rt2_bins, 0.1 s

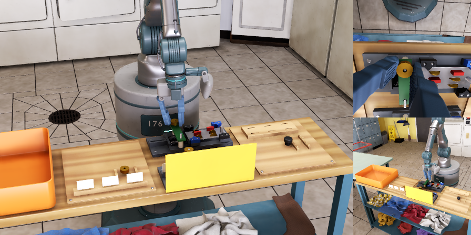R 414 43 868, 1 6 -100, 12 99 6, 25. Base. Camera 1927 -116 1725, -87 9 -48, 10 99 0

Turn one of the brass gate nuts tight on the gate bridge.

0 129 127 128 128 126 85 255 128 128 128
